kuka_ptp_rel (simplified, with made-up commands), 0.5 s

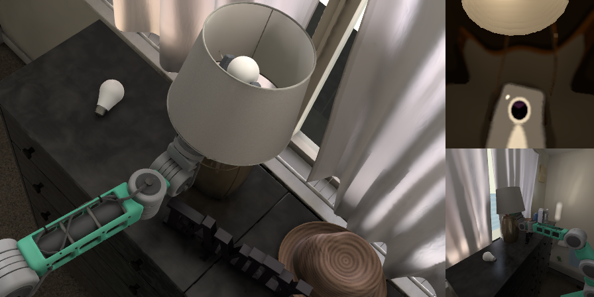R joints 55 21 5 73 -11 -65 165, 477 -528 400, 38 -40 83, 83 54 -12, 66. Torso joints 516. Camera -160 -346 1271, 48 -15 -87, -2 -99 16

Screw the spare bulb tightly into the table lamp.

PTP_REL {A1 10.88, A2 14.65, A3 -2.35, A4 -19.26, A5 -37.69, A6 7.32, A7 1.61}
GRIP(56.0)
